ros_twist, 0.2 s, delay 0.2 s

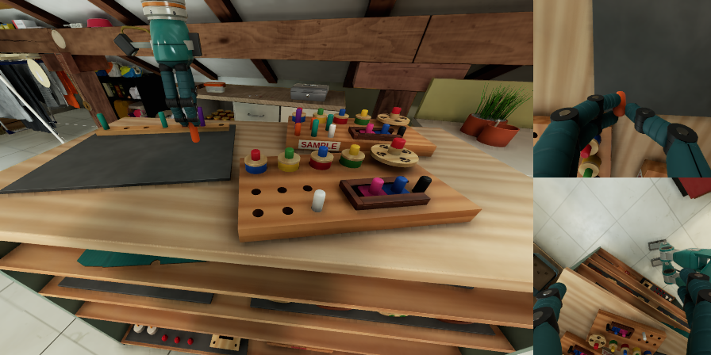R 360 -295 335, 0 0 -100, -98 21 0, 126, tips 0 -75 146, 12 74 147, -12 74 147. L 316 431 121, 0 0 -100, 62 79 0, 5, tips 0 11 145, 12 -10 146, -12 -12 146. Base. Head 46 36. Camera 169 63 237, 56 58 -59, 72 -70 0

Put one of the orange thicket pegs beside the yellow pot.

right_twist: {linear: {x: 0.000, y: 0.000, z: 0.000}, angular: {x: 0.00, y: 0.00, z: 0.00}}
right_gripper: {position: 0.126}
right_thumb: {thumb_x: 0.000, thumb_y: 0.000, thumb_z: 0.000}
right_index: {index_x: 0.000, index_y: 0.000, index_z: 0.000}
right_middle: {middle_x: 0.000, middle_y: 0.000, middle_z: 0.000}
left_twist: {linear: {x: 0.048, y: -0.228, z: 0.000}, angular: {x: 0.00, y: 0.00, z: 0.00}}
left_gripper: {position: 0.000}
left_thumb: {thumb_x: 0.000, thumb_y: 0.000, thumb_z: 0.000}
left_index: {index_x: 0.000, index_y: 0.000, index_z: 0.000}
left_middle: {middle_x: 0.000, middle_y: 0.000, middle_z: 0.000}
cmd_vel: {linear: {x: 0.000, y: 0.000}, angular: {z: 0.00}}
head: {pan: 0.00, tilt: 0.00}
